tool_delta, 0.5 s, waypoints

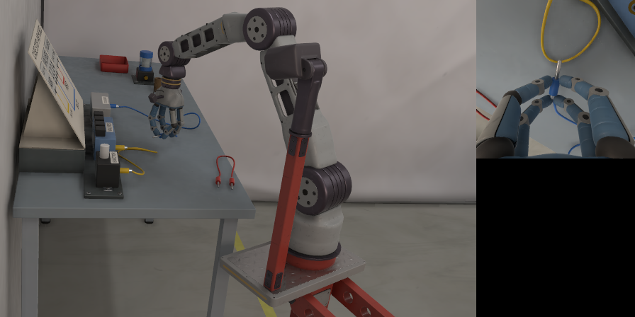R -138 684 1826, -2 100 -5, -84 1 54, 9, tips 19 -12 146, 18 13 145, -18 3 146, -18 -13 146. Base. Camera 1596, 5 38 93, 99 -13 0

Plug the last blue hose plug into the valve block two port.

R542498493494511562491t500517492i500474487m500474483r500529485 B500500501
